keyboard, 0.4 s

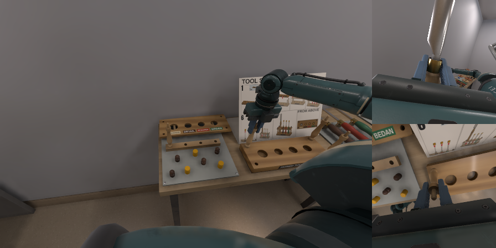R 270 427 441, 0 100 1, 99 0 14, 20. L -439 18 50, 55 -32 77, 81 -1 -59, 26. Base. Head -25 42. Camera 524, 0 67 74, 100 0 0

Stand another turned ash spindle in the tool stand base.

R> z22 L> x26
